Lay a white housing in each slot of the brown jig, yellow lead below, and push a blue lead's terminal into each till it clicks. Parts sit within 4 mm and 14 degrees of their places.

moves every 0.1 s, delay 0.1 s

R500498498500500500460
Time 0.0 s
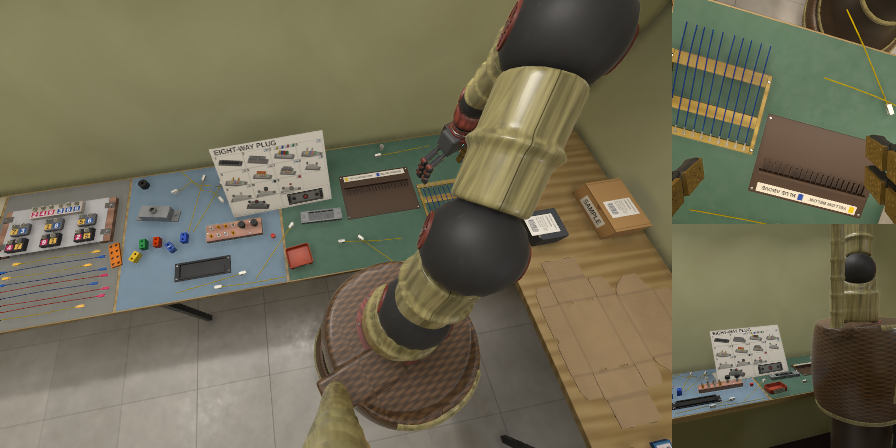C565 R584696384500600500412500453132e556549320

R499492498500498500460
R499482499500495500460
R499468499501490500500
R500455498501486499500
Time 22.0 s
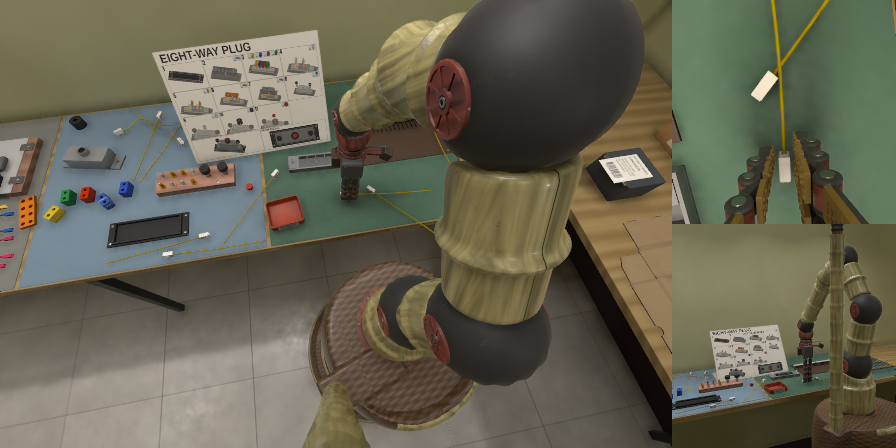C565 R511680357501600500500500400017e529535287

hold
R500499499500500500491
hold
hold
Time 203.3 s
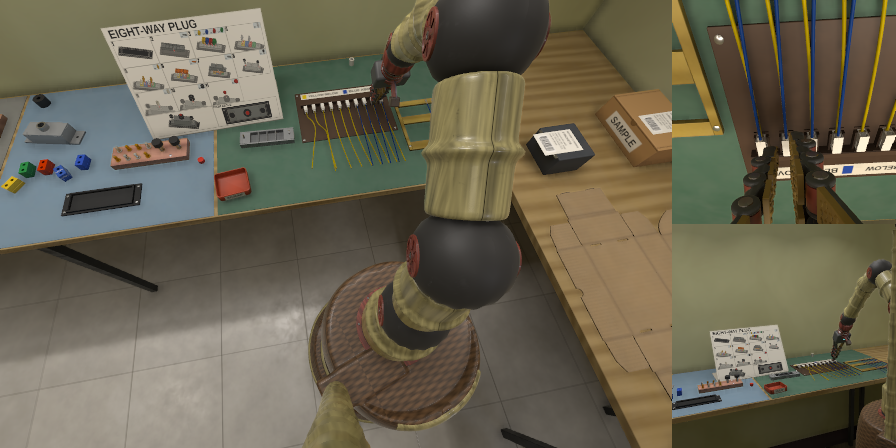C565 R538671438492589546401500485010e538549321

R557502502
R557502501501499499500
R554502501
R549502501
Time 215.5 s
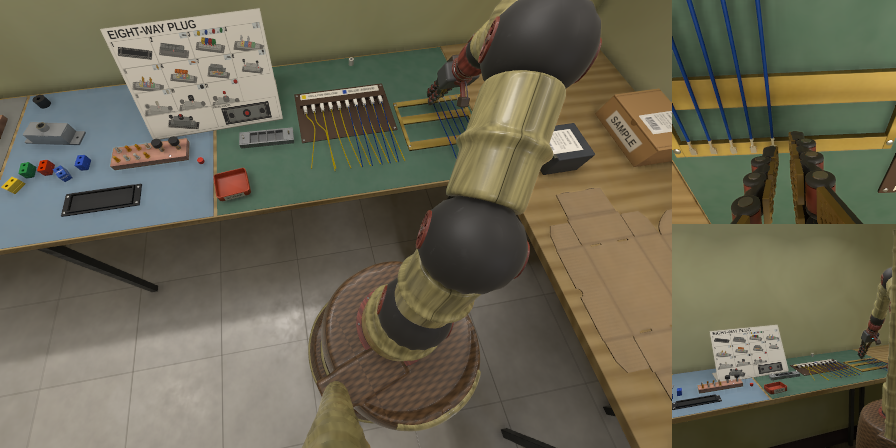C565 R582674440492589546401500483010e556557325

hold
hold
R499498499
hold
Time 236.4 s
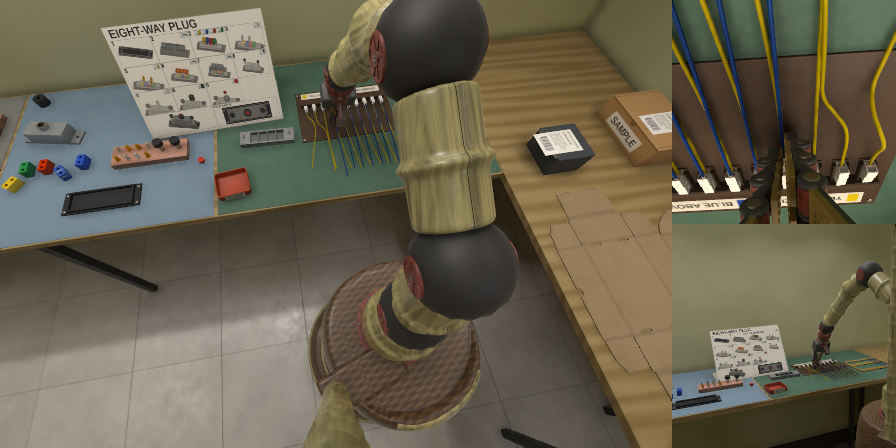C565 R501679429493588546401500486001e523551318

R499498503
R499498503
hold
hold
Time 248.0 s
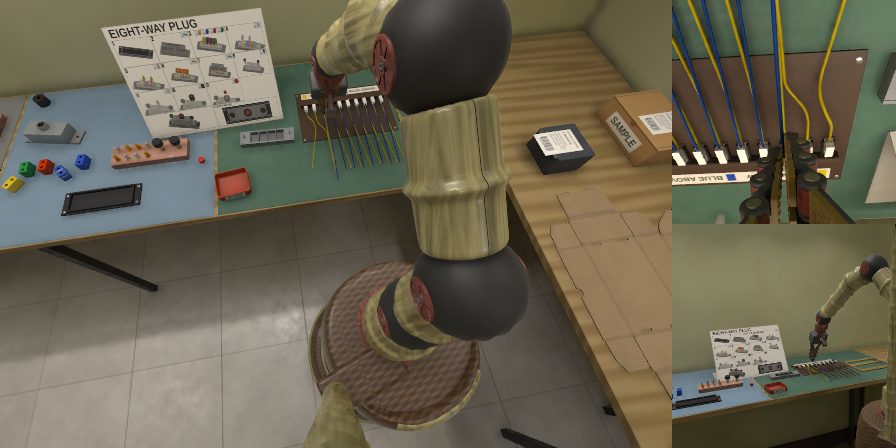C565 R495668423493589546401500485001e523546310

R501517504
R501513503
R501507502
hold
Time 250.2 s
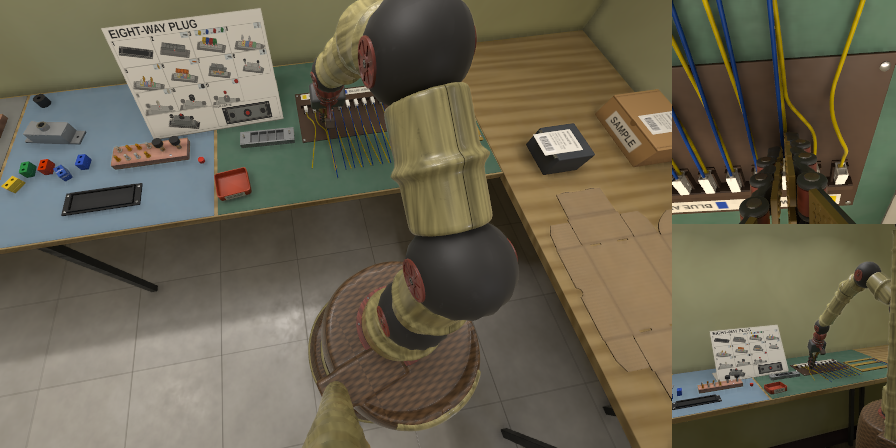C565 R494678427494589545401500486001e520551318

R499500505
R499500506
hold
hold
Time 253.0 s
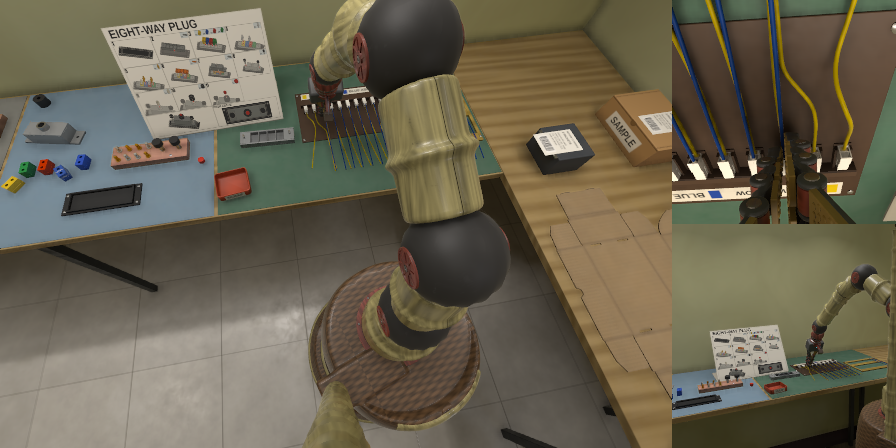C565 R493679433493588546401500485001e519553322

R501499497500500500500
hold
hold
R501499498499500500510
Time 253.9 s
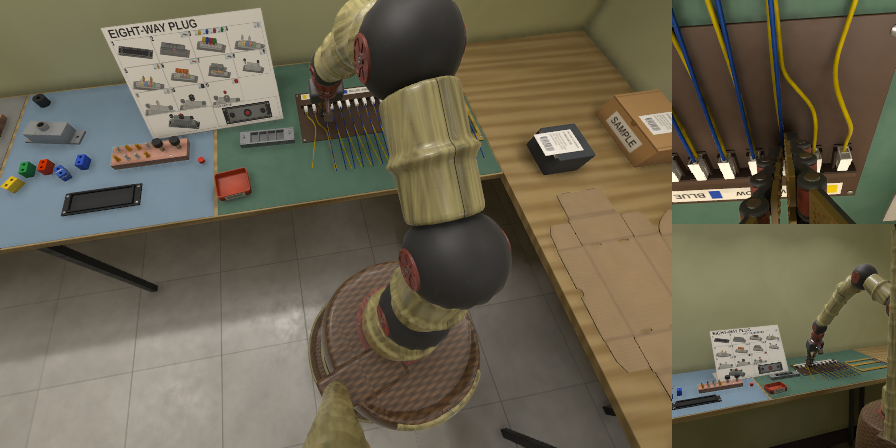C565 R493679433493588546401500485001e520553321

R501498498
R500490499
R502481500
R514476501
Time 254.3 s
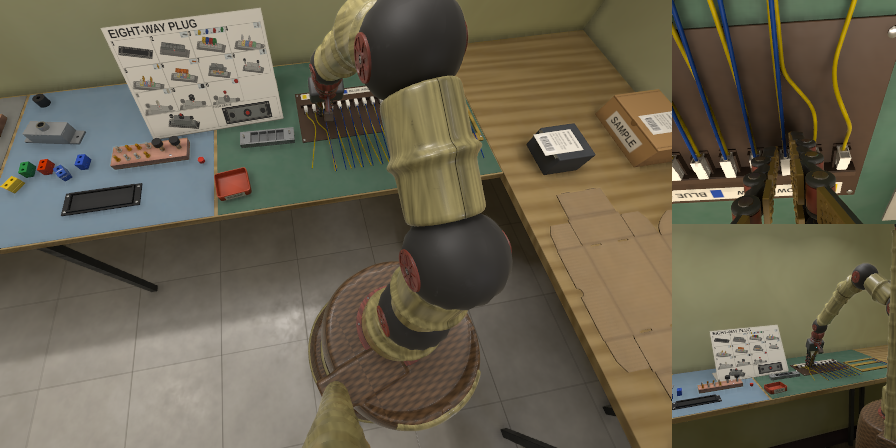C565 R493677432493589546401500485010e520552320

R528480502
R541487504
R550495506
R554501506
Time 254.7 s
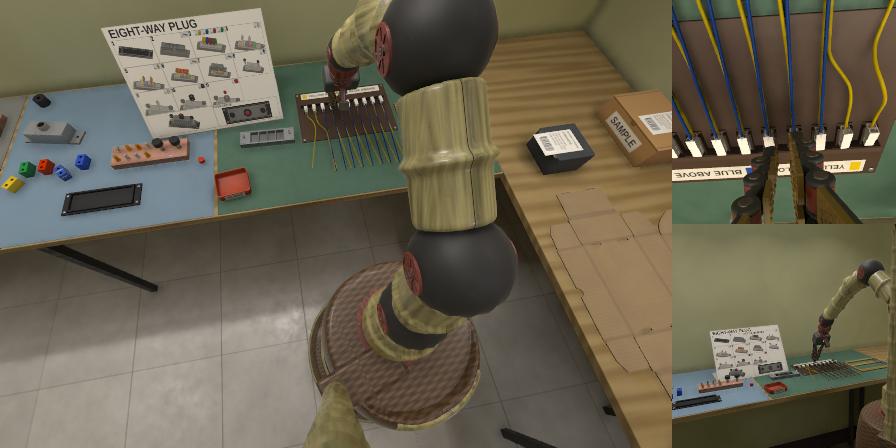C565 R505670434493589546401500485010e525549318

R554502505
R553501504
R553500504501499499500
R553500505
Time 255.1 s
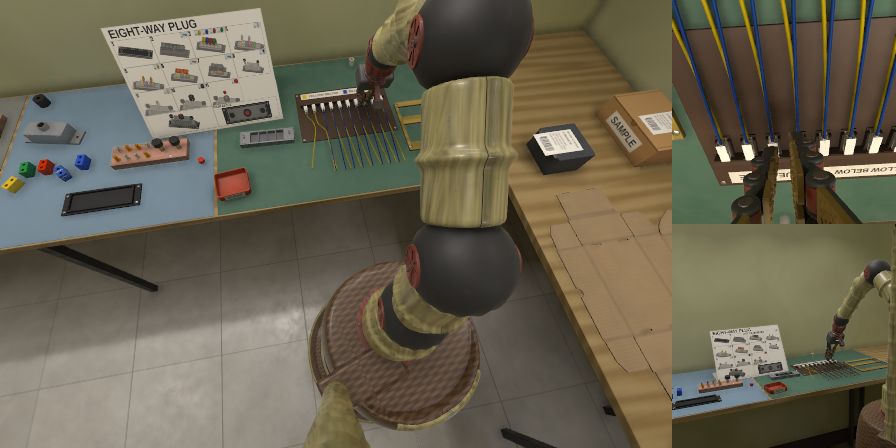C565 R527671436493589546401500485010e533549319

R553500505
R553500505
R553501505
R553501504500500500500
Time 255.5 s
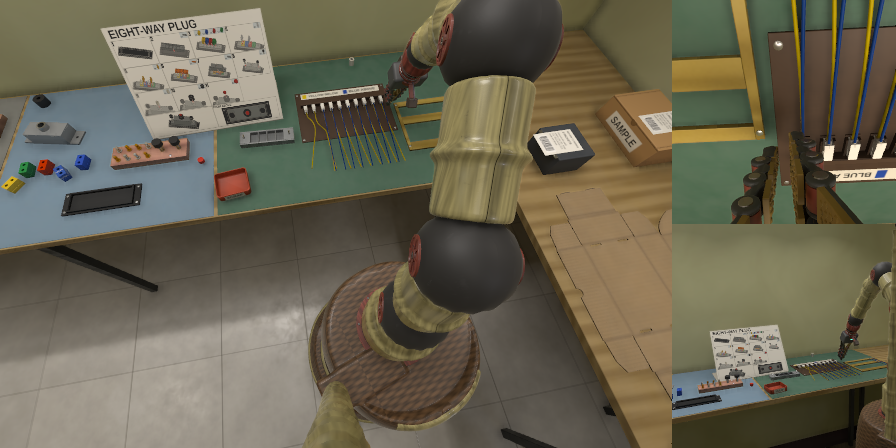C565 R549672438492588546401500484010e541551320

R553500504
R553500504
R552499505
R552500505500500499500
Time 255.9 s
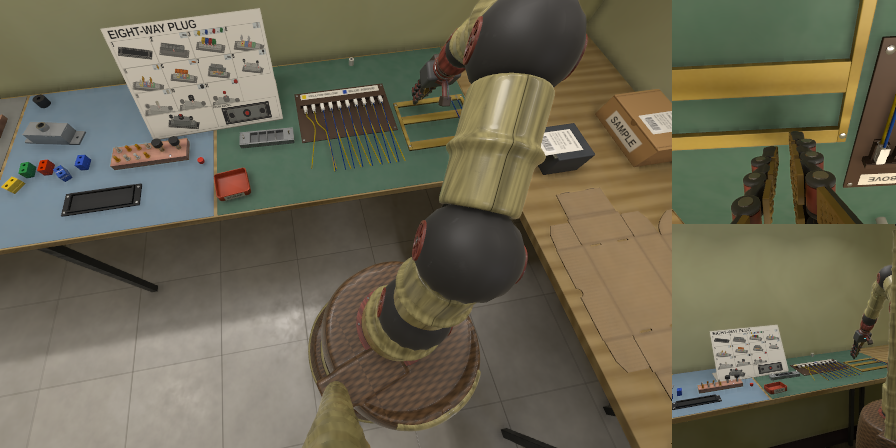C565 R571673440492588546401499484010e550555323

R552500505
R549500504
R543500503
R532499502501500499500
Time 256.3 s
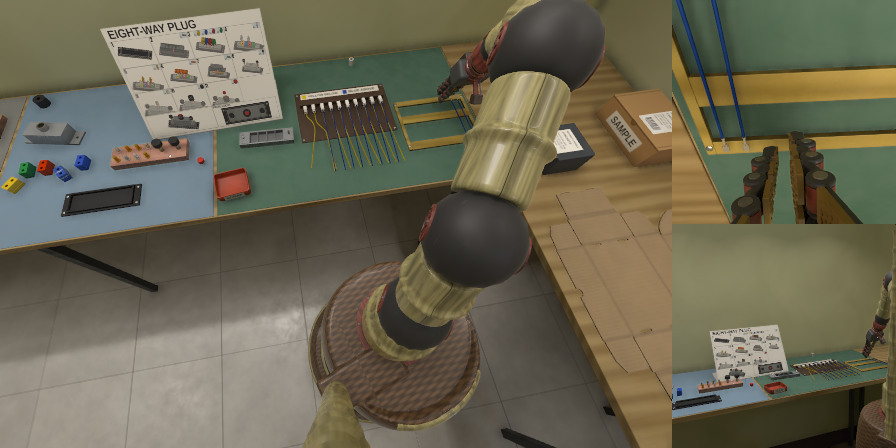C565 R592674442492589546401499483010e559559327

R521499501
R510498500
hold
R500498499
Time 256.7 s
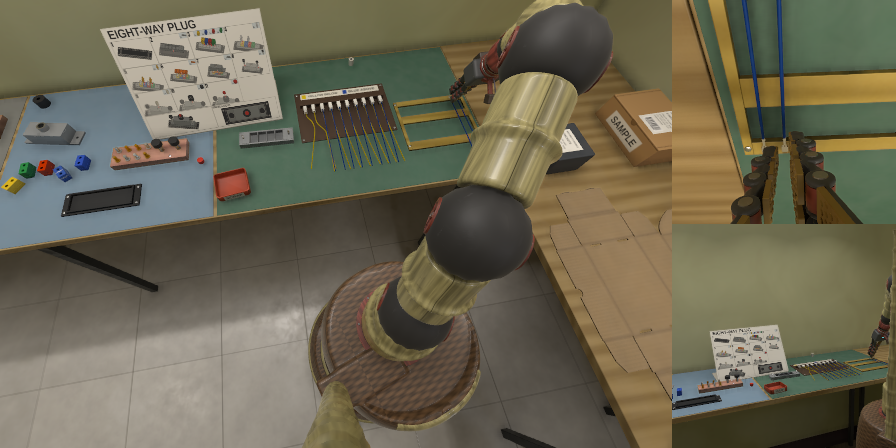C565 R600674443492588546401500483010e564562329

hold
R500499499
R499502498
R498506497
R498509498
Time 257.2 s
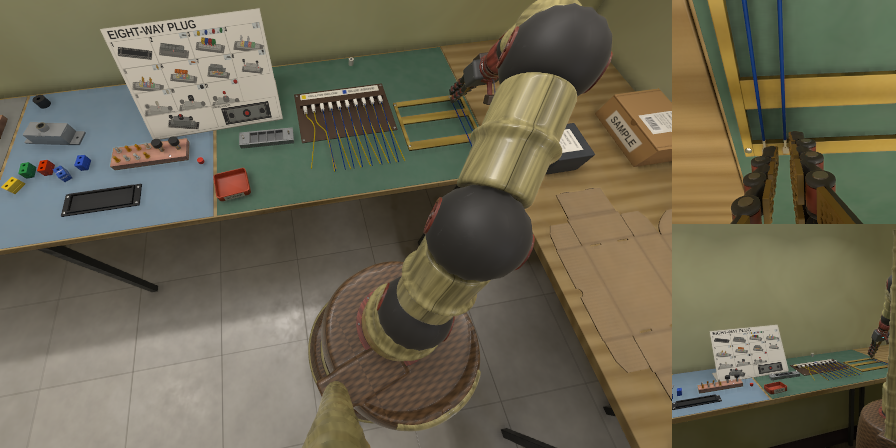C565 R600675443492588546401500483010e564562329

R499509499
R500508499
R500506499
hold
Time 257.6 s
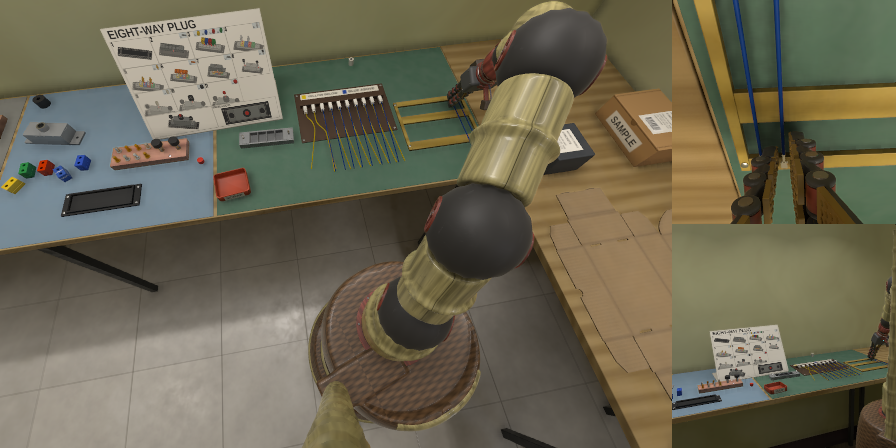C565 R600680442492588546401500483010e565564330

R500500499500500500490
hold
hold
hold
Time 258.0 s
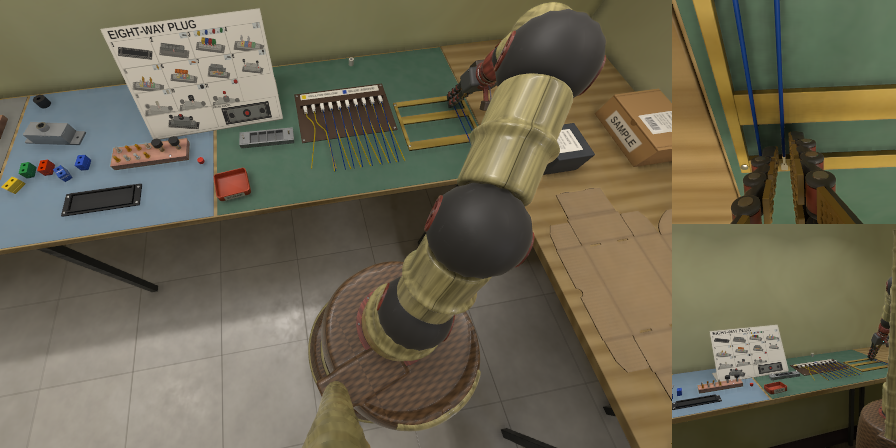C565 R600680443492588546401500483010e565564331

hold
hold
hold
hold
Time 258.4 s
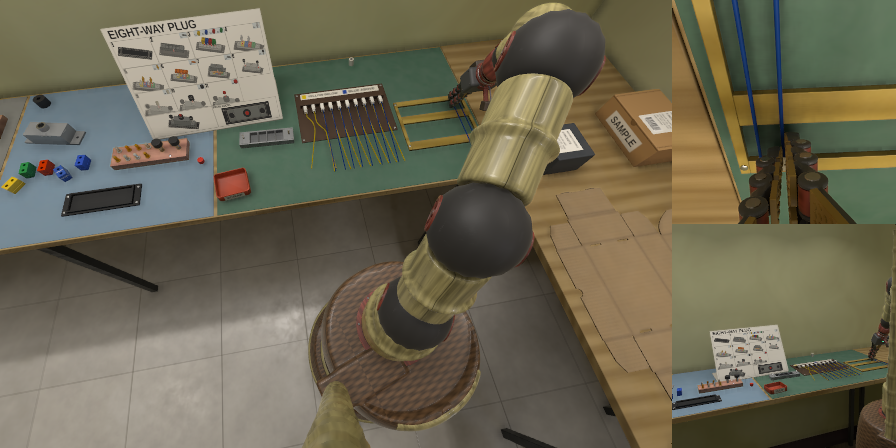C565 R600680443492588546401500483002e565564331

hold
hold
hold
hold
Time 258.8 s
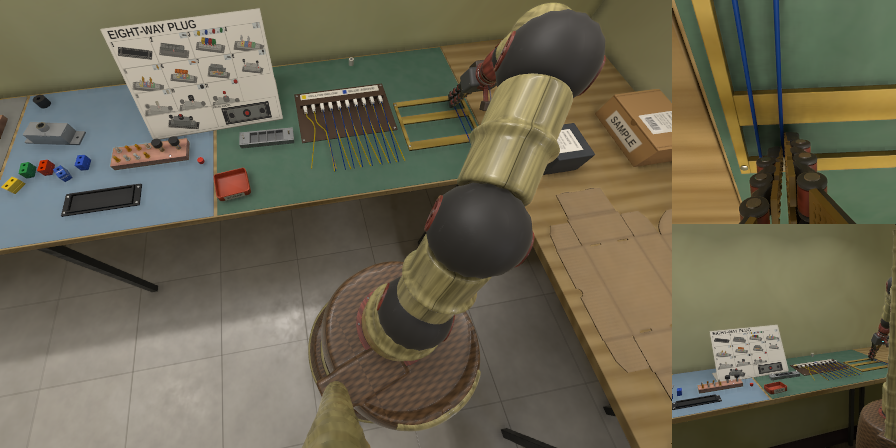C565 R600680443492588546401500483001e565564331

R500489498
R500478498
R499461499
R497452498
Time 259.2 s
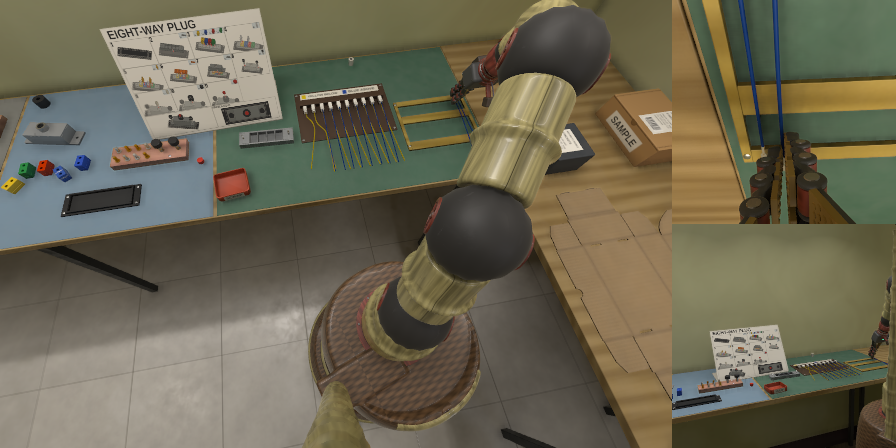C565 R600675442492588546401500483001e564562329

R490447497
R481449494
R468458491
R457468489
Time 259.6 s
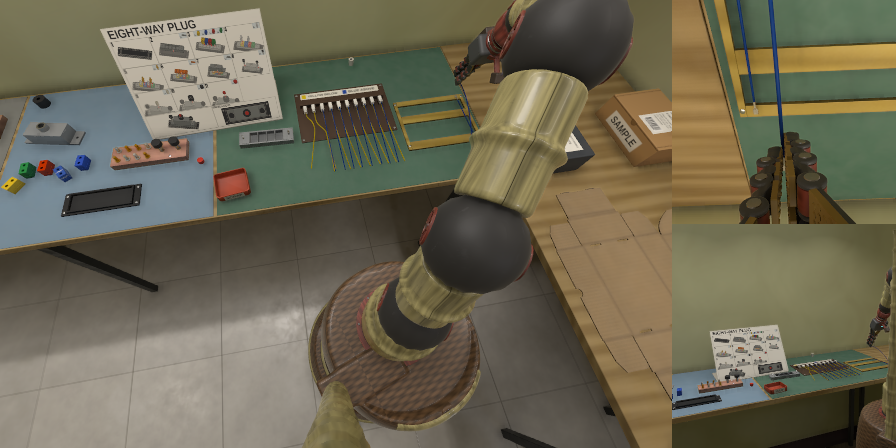C565 R594655441493588546401500484001e560554323

R449483487
R447492487
R446498486
R446498486
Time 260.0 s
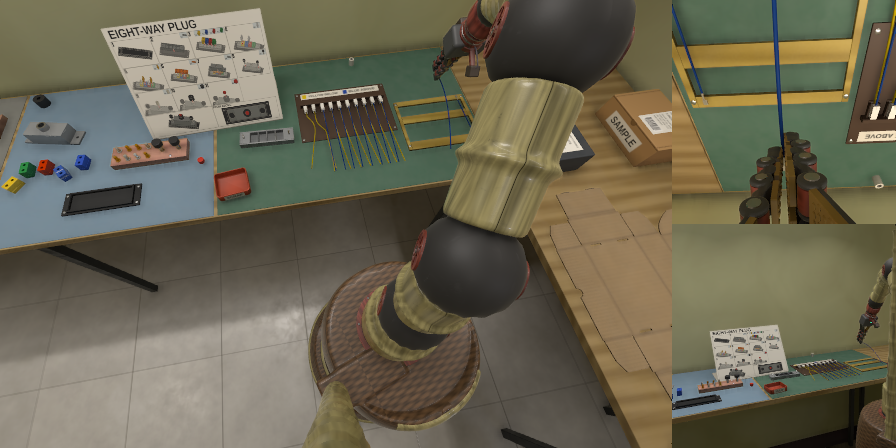C565 R574649437493588546401501484001e550546314

R445499486
R445499486
R445499486500501501500
R446499486
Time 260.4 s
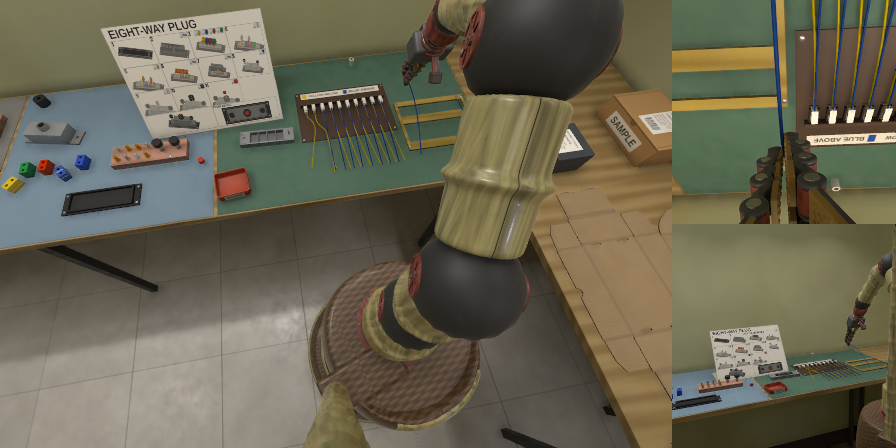C565 R551649432493588546401501484001e542543307

R445499485
R445499486
R446498486
R446499486
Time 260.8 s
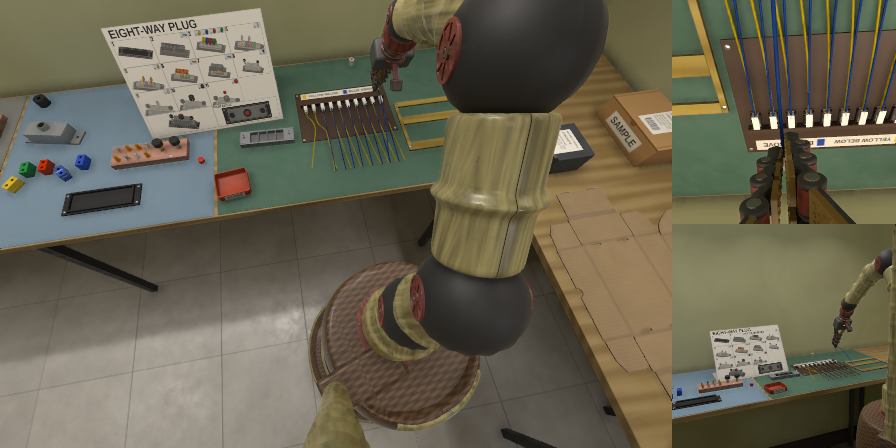C565 R529649427493588546401501485001e535540302

R446499486
R445500486
R446504487
R448510489
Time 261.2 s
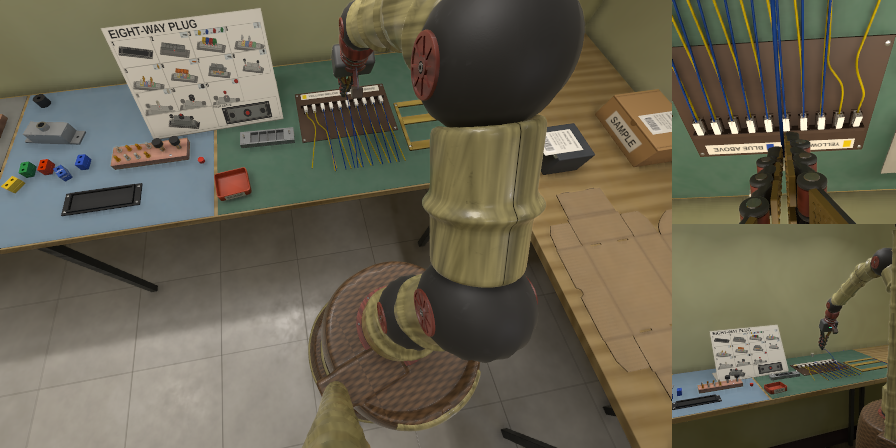C565 R506650422493588547401501485001e529539299

R455523495
R465534501
R480542507500500501500
R493543509
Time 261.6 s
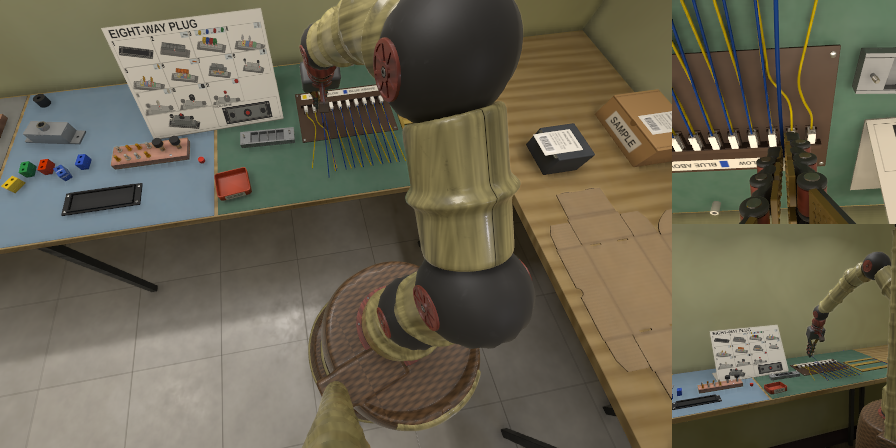C565 R489661421493588546401501485001e523542304

R500534509
R502525506
R502517505
R501514503
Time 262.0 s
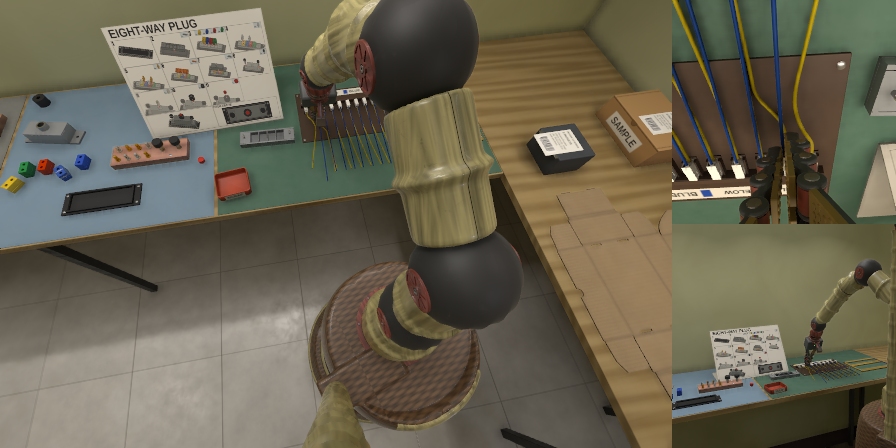C565 R488675424493588546401500485001e519549313

R501507502
hold
hold
hold
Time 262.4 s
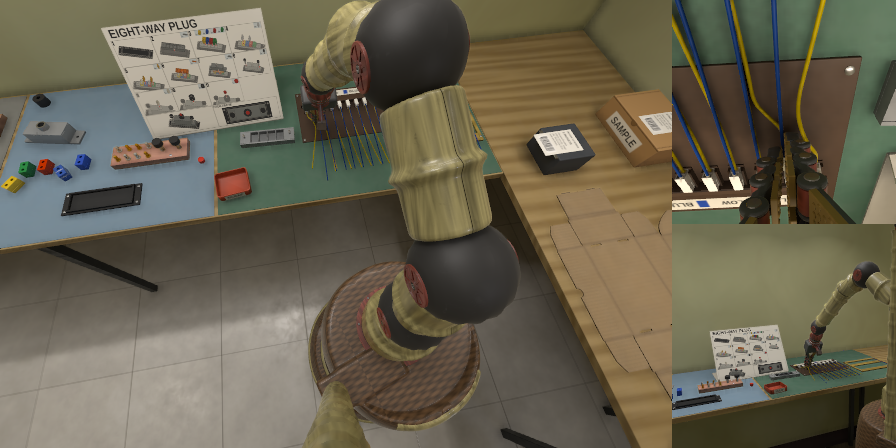C565 R488678425493588546401500485001e519551315

R499499500
R497500502500501500500
R497500502
R498501502
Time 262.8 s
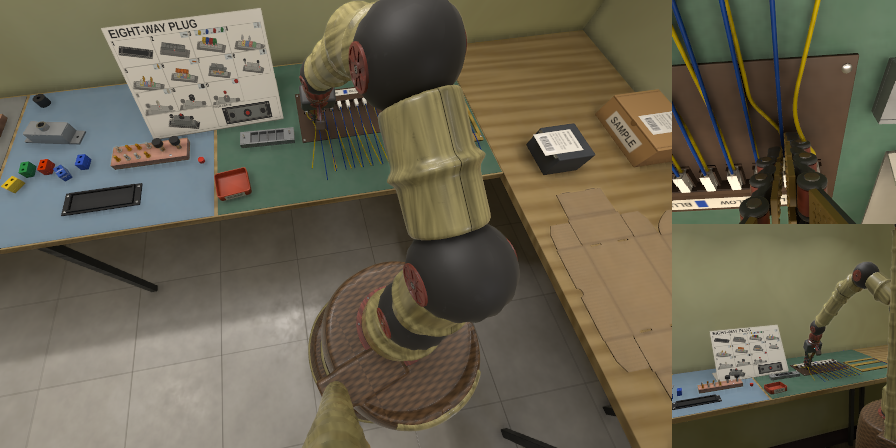C565 R487678426493588546401500486001e518551316

R500500502
R500499503
R500498503
R500498503
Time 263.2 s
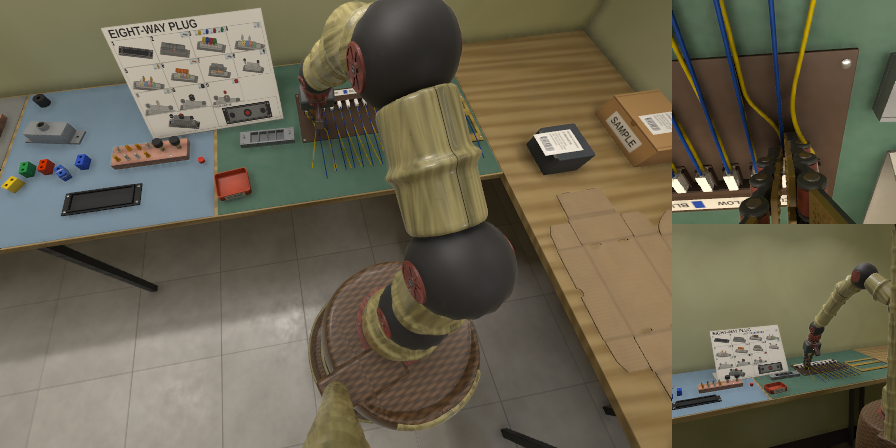C565 R487679427493588546401500486001e518552317

R500498503
R500498503
R500498504
hold
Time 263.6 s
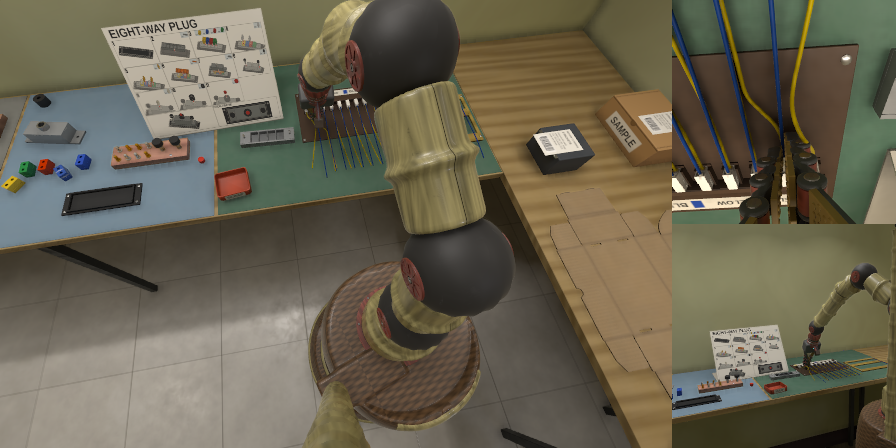C565 R486679428494589546401500486001e517552319

hold
hold
R500497501
R501496498
R501496496
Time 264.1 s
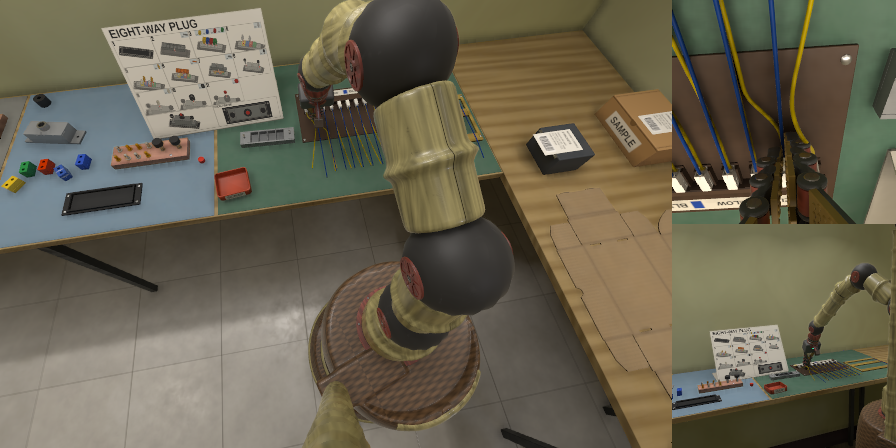C565 R486679428494589546401500486001e517552319

R502496494
R504496494
R505496495
R504497497
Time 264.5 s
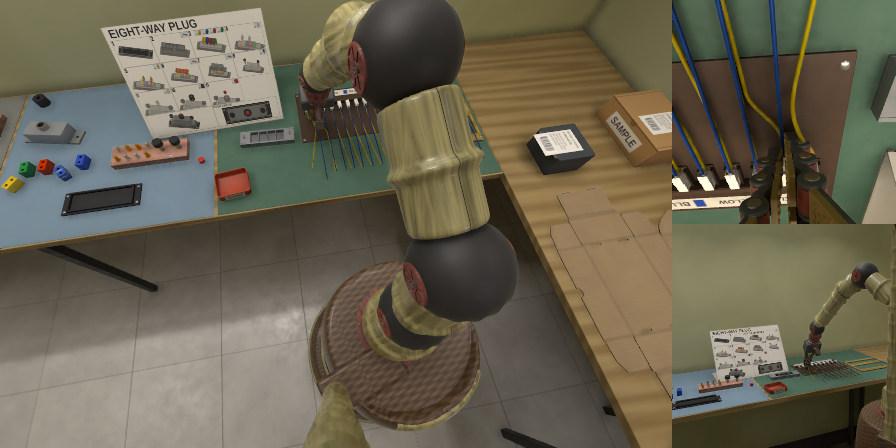C565 R487678426493588547401500486001e518551316

hold
hold
hold
hold
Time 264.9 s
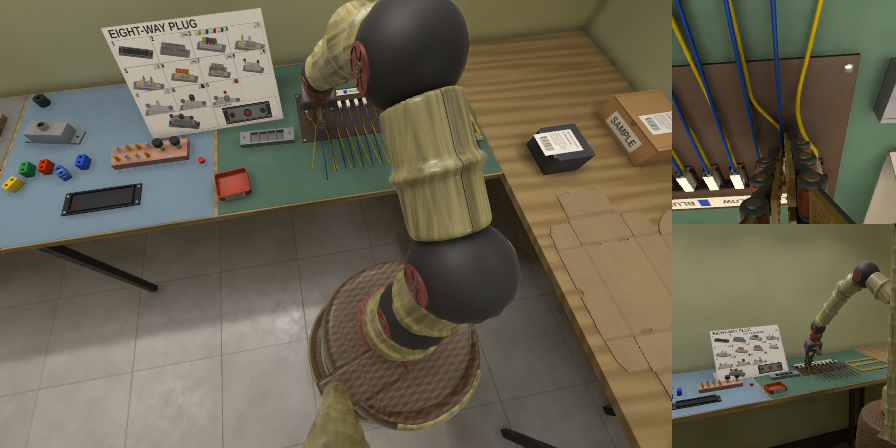C565 R488677425493588546401500486001e519551316

R499499498
R498500498
R498500499
R499500501
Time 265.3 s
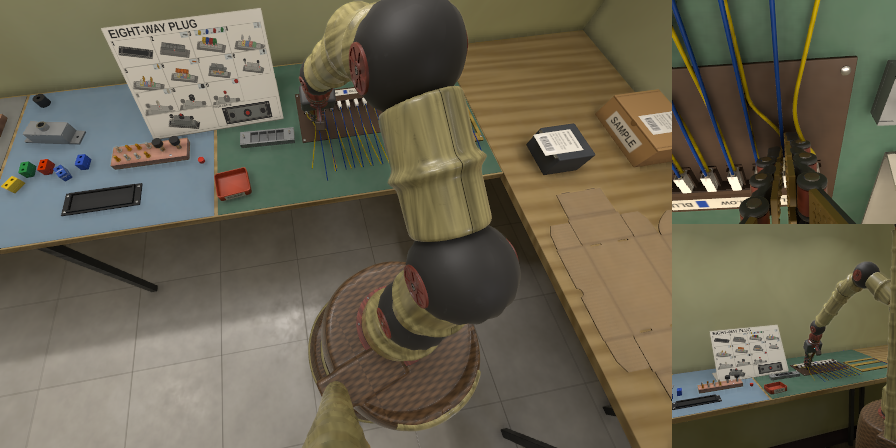C565 R487678425493588547401500486001e518551316

R500500502
R500500503
R500499503
R500498503
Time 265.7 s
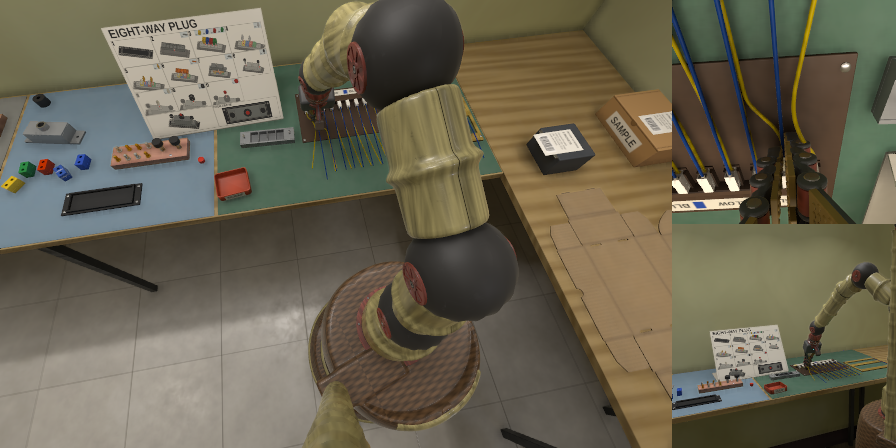C565 R487679426493588546401500486001e518552317

R500497503
R500497503
hold
Re500512499
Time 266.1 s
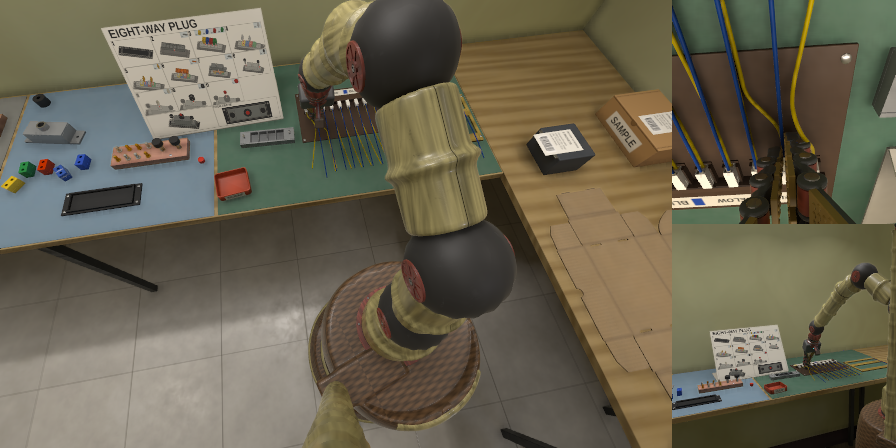C565 R487678427493588546401500486001e518552317

hold
hold
hold
hold
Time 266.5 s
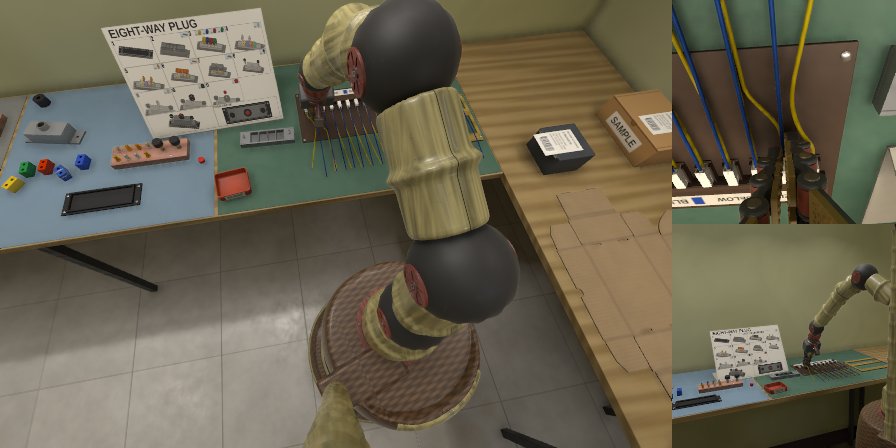C565 R486678428493588547401500486001e518553317

hold
hold
R501499498
hold
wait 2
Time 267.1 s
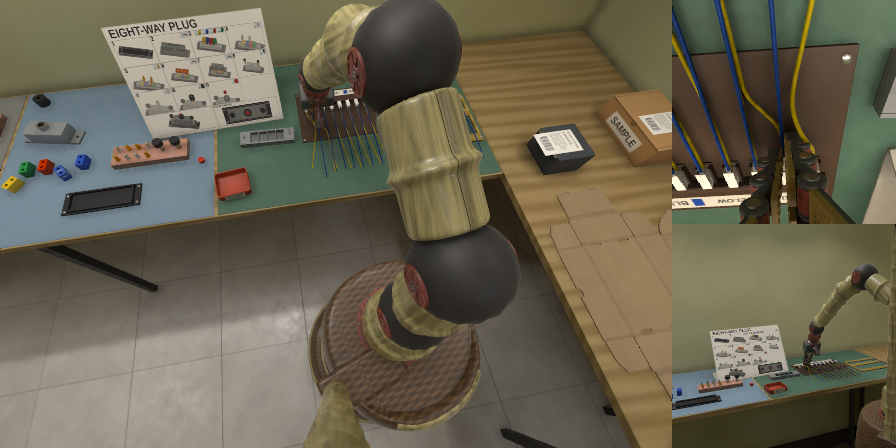C565 R487678427493588546401500486001e518553317

R500499499
R500499498
hold
hold
hold
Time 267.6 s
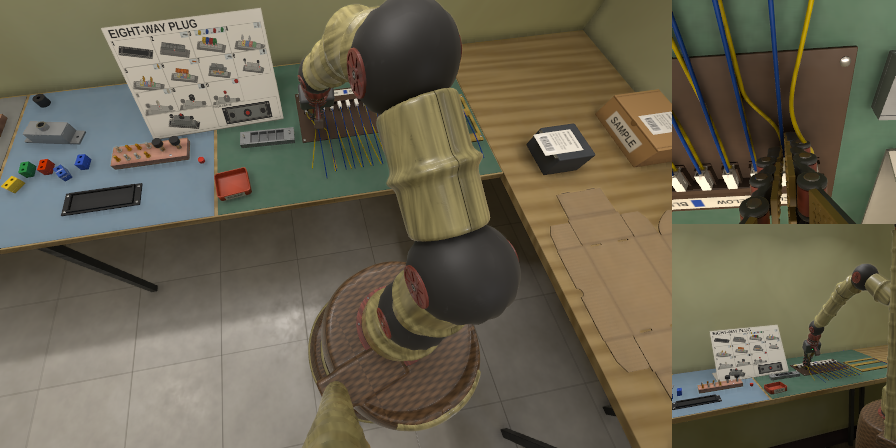C565 R486678427493588546401500486001e518553317

R501499501
R500499503
R500498503
R500498502
hold
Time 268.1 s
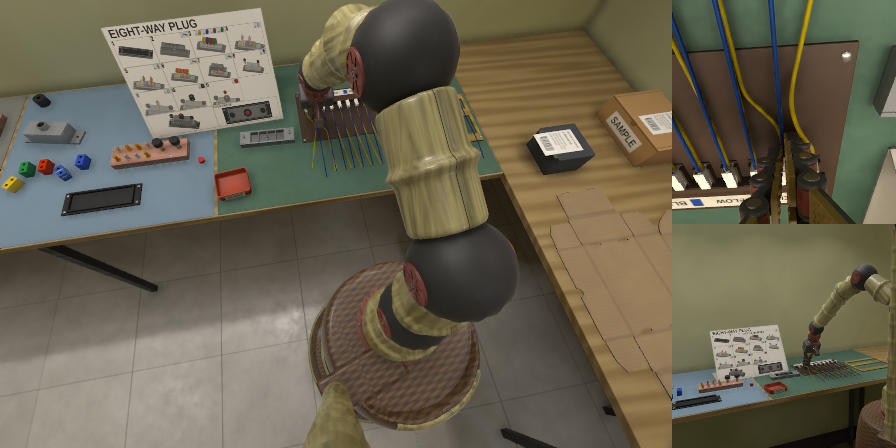C565 R486679428493588546401500486001e518553317

hold
hold
hold
R500498502
R500498505
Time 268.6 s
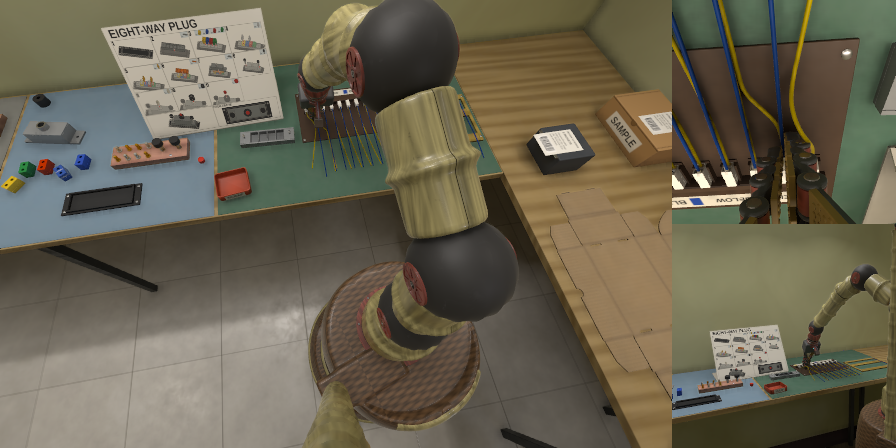C565 R486679428493588546401500486001e518553318

R500498508
R499498510
R499498508501500500500
R499497507502500500500
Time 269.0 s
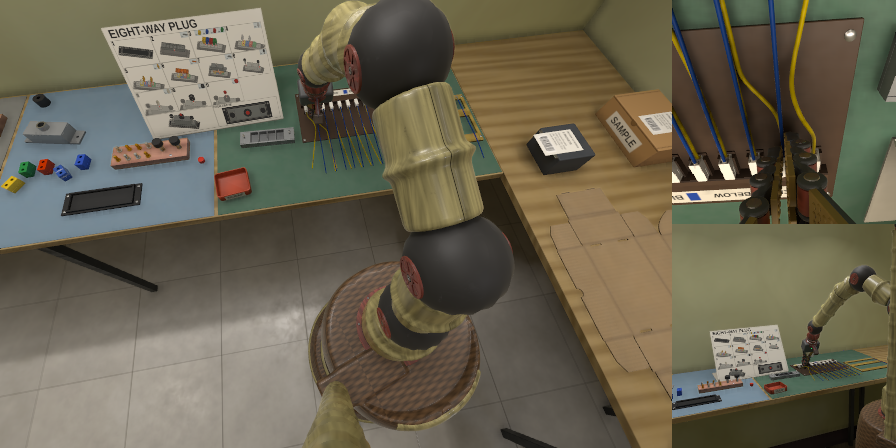C565 R486679432493588546401500486001e517554320

R499496507
R499496510503500501500
R498495511
R498495512504500501500
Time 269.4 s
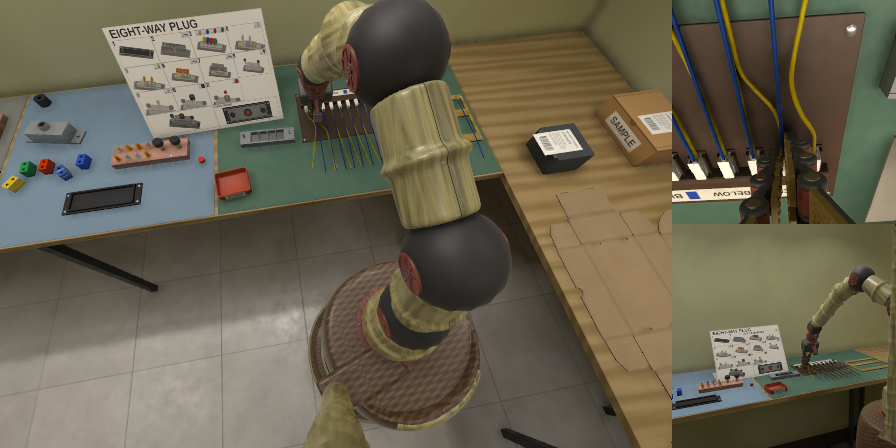C565 R486679433494588546401500486001e517555322

hold
hold
R499496508503499501500
R500497504502499501500
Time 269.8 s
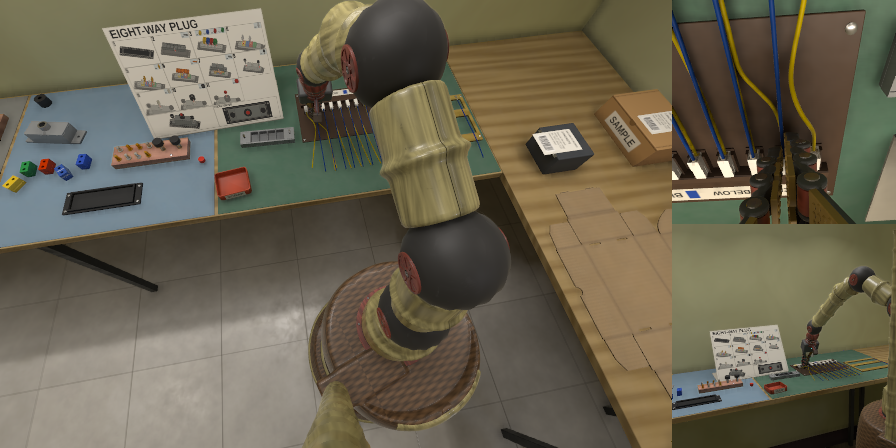C565 R485679434494588546401501486001e516555323

R500498501501500501500
R501499498500500501500
R501499497500500500500
R502499496
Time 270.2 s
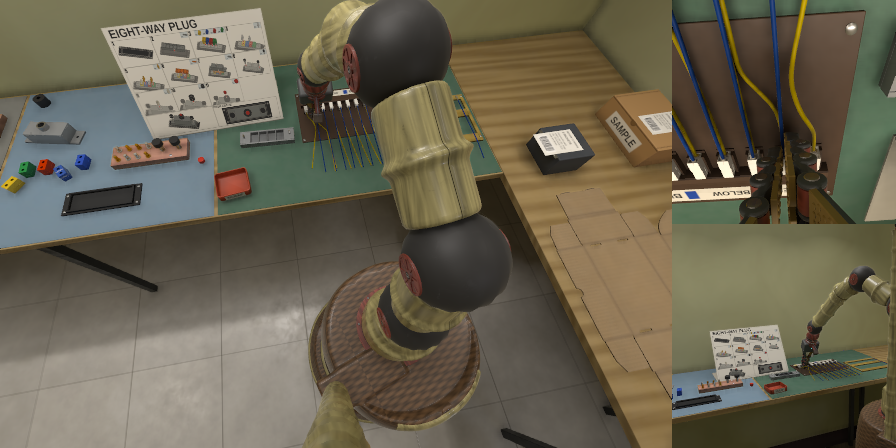C565 R486679432493588546401500486001e517555321

hold
hold
hold
R501499497499500500510
hold
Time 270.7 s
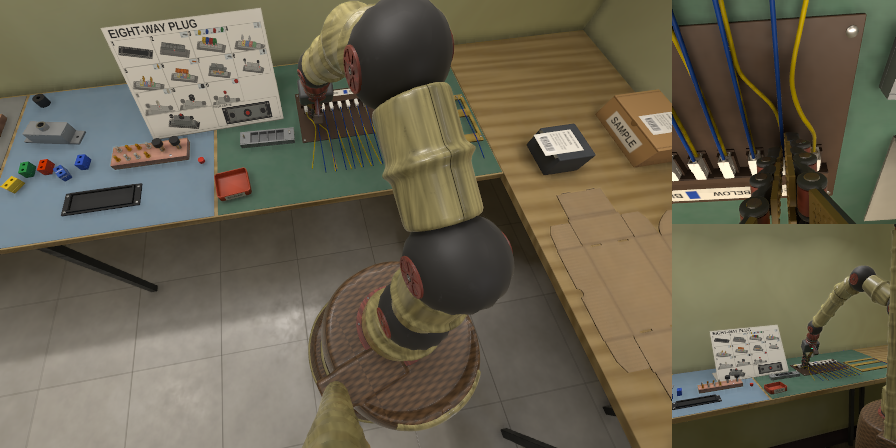C565 R486679432493588547401500485001e517554320

hold
hold
R501499497499500500505
hold
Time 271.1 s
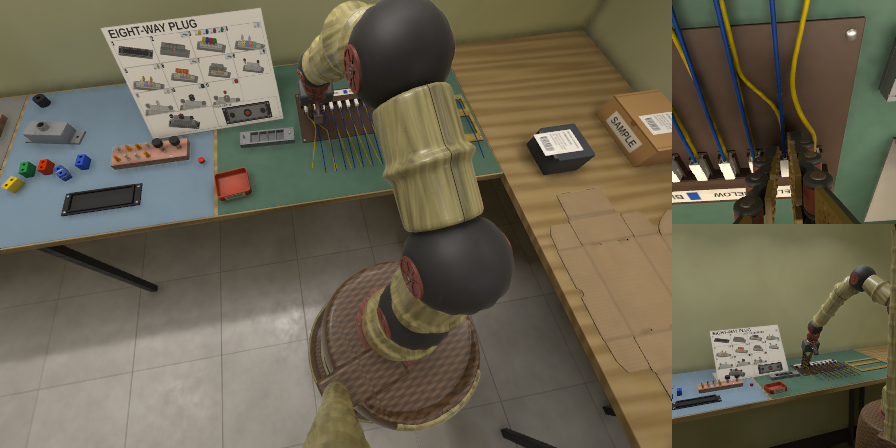C565 R486679431493588546401500486012e517554320

R500495500500500500492
R500486500
R508478501
R521476502
